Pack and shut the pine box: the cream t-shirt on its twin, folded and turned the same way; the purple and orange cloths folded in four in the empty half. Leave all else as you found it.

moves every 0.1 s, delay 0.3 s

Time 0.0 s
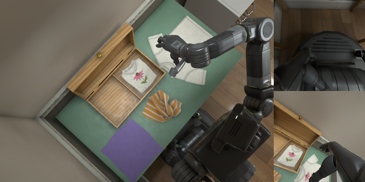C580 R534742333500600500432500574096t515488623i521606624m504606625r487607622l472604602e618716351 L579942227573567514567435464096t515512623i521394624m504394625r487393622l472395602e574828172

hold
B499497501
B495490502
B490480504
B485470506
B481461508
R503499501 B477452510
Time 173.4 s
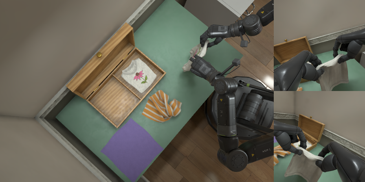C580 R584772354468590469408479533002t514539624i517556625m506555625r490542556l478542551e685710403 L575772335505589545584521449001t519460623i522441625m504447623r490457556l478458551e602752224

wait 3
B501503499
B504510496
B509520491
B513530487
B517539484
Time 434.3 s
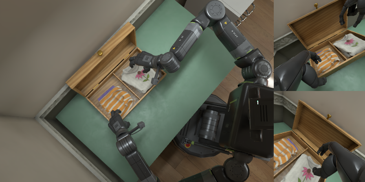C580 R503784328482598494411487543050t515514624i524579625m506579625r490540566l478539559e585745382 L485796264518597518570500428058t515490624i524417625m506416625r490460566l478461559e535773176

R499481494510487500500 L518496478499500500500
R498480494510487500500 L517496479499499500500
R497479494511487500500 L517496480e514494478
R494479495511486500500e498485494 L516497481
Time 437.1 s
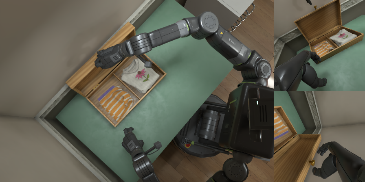C580 R466746331453576544431500427050t515514624i524579625m506579625r490540566l478539559e571730360 L501793244517597517571500430060t515490624i524416625m506416625r490460566l478461559e549770155

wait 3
R501498502
hold
hold
R502499500
hold
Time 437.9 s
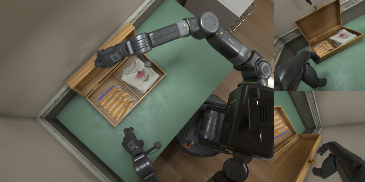C580 R466745332453576544431500427050t515514624i524579625m506579625r490540566l478539559e571730360 L501793244517597517571500430060t515490624i524416625m506416625r490460566l478461559e549770155

R501500501
R499502503
R497506505
R496508507 L501499501
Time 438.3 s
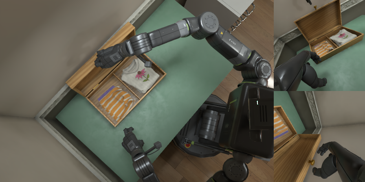C580 R466745331453576544431500427050t515514624i524579625m506579625r490540566l478539559e571730360 L501793244517597517571500430060t515490624i524416625m506416625r490460566l478461559e549770155

R495509508
R495510509
R494511509
R494510509
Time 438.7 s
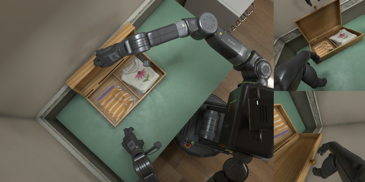C580 R464749334453576544431500427050t515514624i524579625m506579625r490540566l478539559e570732360 L501793244517597517571500430060t515490624i524416625m506416625r490460566l478461559e549770155

R495508507e499502498
R497506506e498501498
R499503504
hold
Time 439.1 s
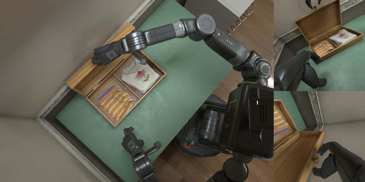C580 R461753337453577544431500427050t515514624i524579625m506579625r490540566l478539559e569734360 L501793244517597517571500430060t515490624i524416625m506416625r490460566l478461559e549770155

hold
hold
Rt500504500i500497500m500498500
Rt500506500i500495500m500496500
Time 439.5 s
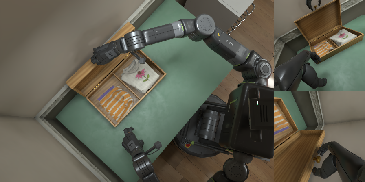C580 R460754338453576544431500427050t515514624i524579625m506579625r490540566l478539559e569734360 L501793244517597517571500430060t515490624i524416625m506416625r490460566l478461559e549770155

Ri500495500m500496500
R501499501t500504500i500495500m500496500
Rt500504500i500495500m500496500
Ri500495500m500496500
Rt500504500i500495500m500496500
Rt500504500i500495500m500496500
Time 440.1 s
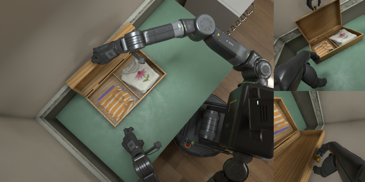C580 R460754338453576544431500427038t515520624i523573625m506574625r490540566l478539559e569734360 L501793244517597517571500430060t515490624i524416625m506416625r490460566l478461559e549770155

Rt500504500i500495500m500496500
Rt500504500i500495500m500496500
Rt500504500i500495500m500496500
Rt500504500i500495500m500496500
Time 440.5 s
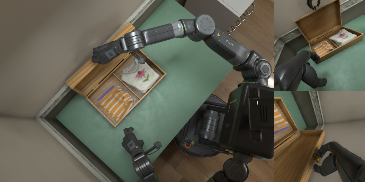C580 R460754338453576544431500427028t515525624i524566625m506569625r490540566l478539559e569734360 L501793244517597517571500430060t515490624i524416625m506416625r490460566l478461559e549770155

Rt500504500i500500499m500496501
Rt500504500i500501499m500496500
Rt500501500i500497500m500500499
Rt500508498i499492499m500497498r500501499l500500499
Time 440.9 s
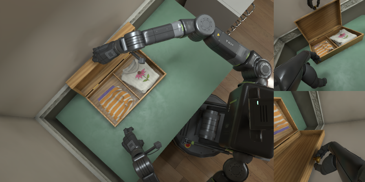C580 R460754337453576544431500427018t515530624i524562626m506564625r490540566l478539559e569734360 L501793244517597517571500430060t515490624i524416625m506416625r490460566l478461559e549770155

Rt501513496i498490498m500494497r500500497l501500497
Rm500493497
R502498501t501513496i499491498m500492498r500500497l501501497
Ri499491497r500500497
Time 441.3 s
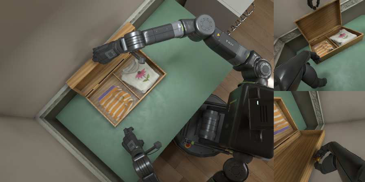C580 R460754338453576544431500427016t515532624i524561626m506564625r490540565l478539559e569734360 L501793244517597517571500430060t515490624i524416625m506416625r490460566l478461559e549770155

Rt501513496r500500497l500500498
Rt501514496m499492497r500500497l500500498
hold
Rr500501497l500501498
Rt502514495l500501498
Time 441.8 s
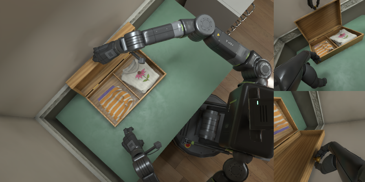C580 R460754338453576544431500427014t515532624i524560626m506563625r490540559l479540554e569734360 L501793244517597517571500430060t515490624i524416625m506416625r490460566l478461559e549770155

Rt502515495i498491497
Rr500501499l500501499
Rm500492496l500501499
Rt502515495i498490497r500501499
R503497501t502516495r499501499
Rr499502499
Rm500491496
Rt502518494i497488496m500490496
hold
R503498499
R505497497
R509497494500500501500
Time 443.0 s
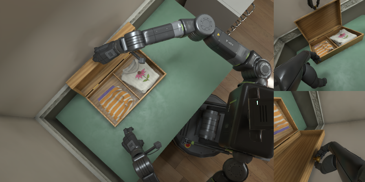C580 R460754338453576544431500427013t516533624i524560626m507563625r490543556l478542551e569734360 L501793244517597517571500430060t515490624i524416625m506416625r490460566l478461559e549770155

R513496490501499502500
R517497486502499502500
R520497483502500502500
R522498481502500502500
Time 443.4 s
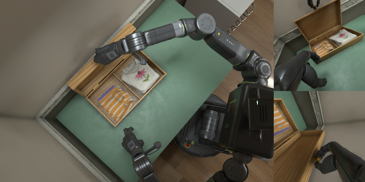C580 R462754335452576545431500427013t516533624i524560626m506562625r490543556l478542551e570734362 L501793244517597517571500430060t515490624i524416625m506416625r490460566l478461559e549770155

R524500479502500503500
R525501478502500503500e508494507
R526501477502500503500e508493506
R526503477503500503500e506494504
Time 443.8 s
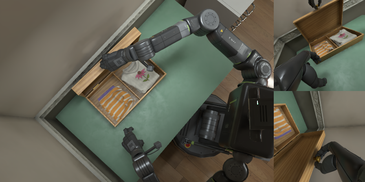C580 R470754328450572547432500427013t516533624i524560626m506562625r490543556l478542551e573732366 L501793244517597517571500430060t515490624i524416625m506416625r490460566l478461559e549770155

R525504478503500503500e504497503 L502498501
R523505480502500502500e502497501
R521505482501500502500
R519505484501500502500t501517494i497486495m499493497
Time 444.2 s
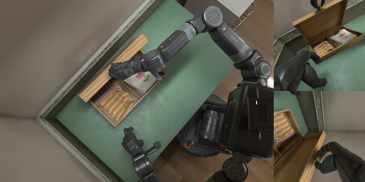C580 R479756319447568550432500427013t516533624i524561626m506561624r490543556l478542551e576730368 L501793244517597517571500430060t515490624i524416625m506416625r490460566l478461559e548770155

R516506486501500502500
R511503491
R507501495
hold
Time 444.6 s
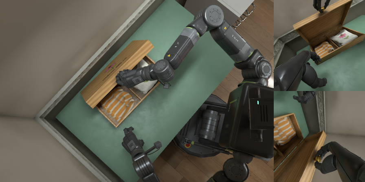C580 R486759313445565552431500427013t515533624i524561626m505561624r490543556l478542551e576730368 L501793245517597517571500430060t515490624i524416625m506416625r490460566l478461559e549770155

hold
hold
R504500497500500500500
R507502495
R511504491501499501500t503518494m501494499
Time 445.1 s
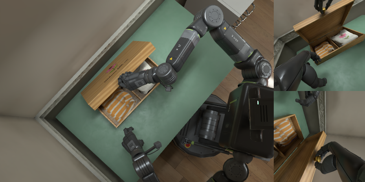C580 R487760312445565552431500427013t515533624i524561626m505561624r490543556l478542551e576730368 L501793244517597517571500430060t515490624i524416625m506416625r490460566l478461559e549770155

R512506490501499502500
R514508488501500502500
R516510486501500502500
R517512485502500502500
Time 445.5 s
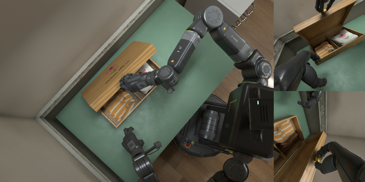C580 R490762309443563553432500427013t515533624i524561626m506561624r490543556l478542551e576730368 L501793244517597517571500430060t515490624i524416625m506416625r490460566l478461559e549770155

R518514484502500502500e494502494
R519516483502500502500i497485494e493503492
R519519483502500502500e492506493
R519521483502500503500e490508490
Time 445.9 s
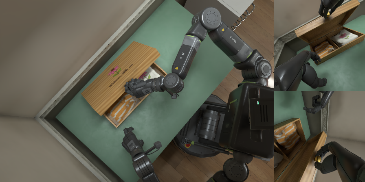C580 R496767304442560555431500427013t515533624i524561626m506561625r490543556l478542551e574732366 L501793245517597517571500430060t515490624i524416625m506416625r490460566l478461559e549770155

R519522484503500503500e489509489
R518524484503500503500e488511488
R517526485503500503500e487513486
R515527486503500503500e487515486
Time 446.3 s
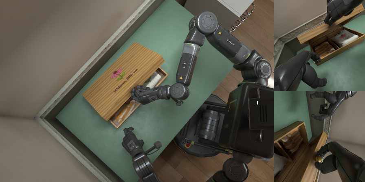C580 R503776298440556557431500427010t515534624i524559626m506558624r490543556l478542551e570734362 L501793244517597517571500430060t515490624i524416625m506416625r490460566l478461559e549770155

R514528488503499502500m500499499e488516485
R513528489502499502500i497488495m499497498e489517485
R512529490502500502500e489518485
R510527491502500503500e490518486
